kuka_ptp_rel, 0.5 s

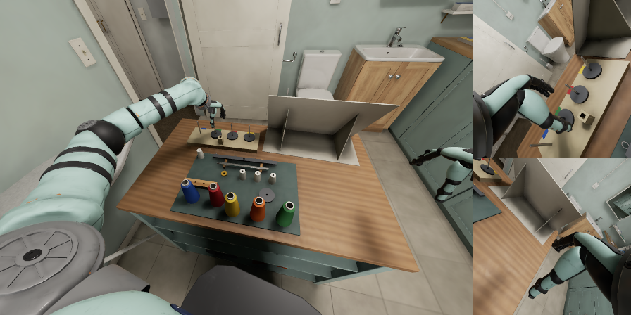R joints 101 95 -92 123 -121 60 -146, 488 -292 233, 0 0 -100, 99 15 0, 81, tips 13 -10 103, 18 89 104, 3 90 105. L joints 68 63 -52 72 90 -64 32, 657 339 147, 1 1 -100, -98 18 -1, 65, tips 13 0 105, 18 -78 106, 3 -79 105. Torso joints 235. Base. Camera 142 30 558, 61 27 -74, 36 -93 -5

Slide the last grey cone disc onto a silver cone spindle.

L: PTP_REL {A1 -5.61, A2 2.14, A3 -0.37, A4 21.97, A5 -2.87, A6 1.98, A7 1.12}
L: GRIP(65.5)
